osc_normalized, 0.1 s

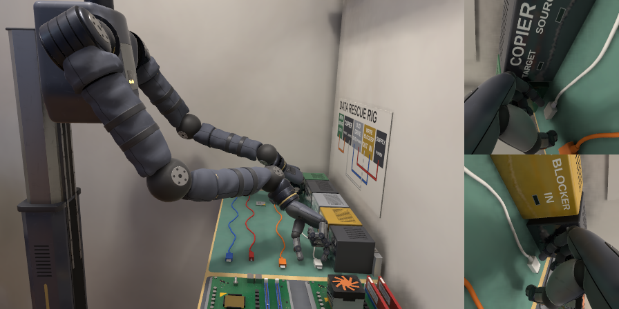R 588 -164 24, -5 -58 -82, 100 -9 1, 27, tips 15 17 125, 15 75 126, 6 44 74, -10 40 66, -22 39 59. L 635 323 24, 5 57 -82, -100 10 0, 26, tips 15 -17 125, 15 -73 125, 6 -44 74, -10 -40 66, -22 -39 60. Base. Camera 341 -975 466, 5 97 -22, 100 -4 2

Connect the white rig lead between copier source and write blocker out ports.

[0.000, -0.001, -0.017, 0.000, 0.000, 0.000, 0.40, 0.000, 0.000, 0.000, 0.000, 0.000, 0.000, 0.000, 0.000, 0.000, 0.000, 0.000, 0.000, 0.000, 0.000, 0.000, -0.002, 0.001, -0.016, 0.000, 0.000, 0.000, 0.39, 0.000, 0.000, 0.000, -0.001, -0.007, 0.000, 0.000, 0.000, 0.000, 0.000, 0.000, 0.000, 0.000, 0.000, 0.000, 0.000, 0.000, 0.000]
